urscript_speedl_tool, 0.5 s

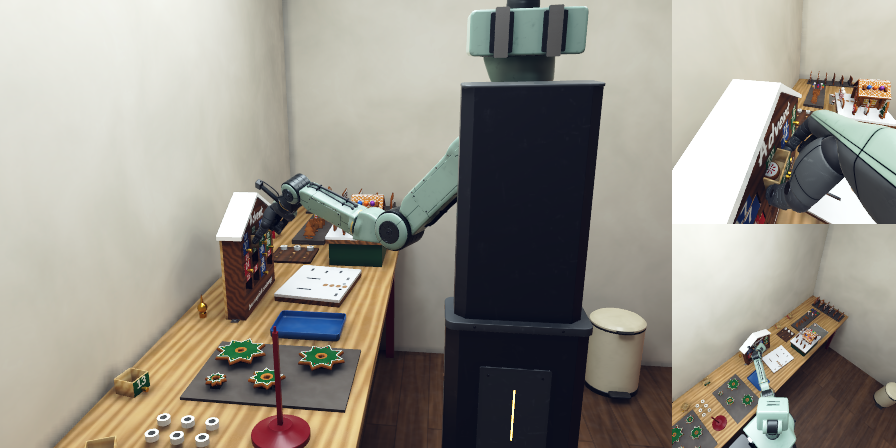R -249 529 1737, -58 81 8, 14 1 99, 33, tips 20 20 149, 20 91 150, 8 54 76, -14 52 68. Base. Camera 1611, -1 28 96, 100 2 0

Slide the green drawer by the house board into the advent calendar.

speedl(in_tool([0.000, 0.000, 0.000, 0.00, 0.00, 0.00]), a=5)
rq_move(174)
set_thumb([-0.002, -0.034, 0.004])
set_index([-0.004, 0.034, 0.004])
set_middle([0.000, 0.000, 0.000])
set_ring([0.000, 0.000, 0.000])
set_base([0.000, 0.000, 0.000])
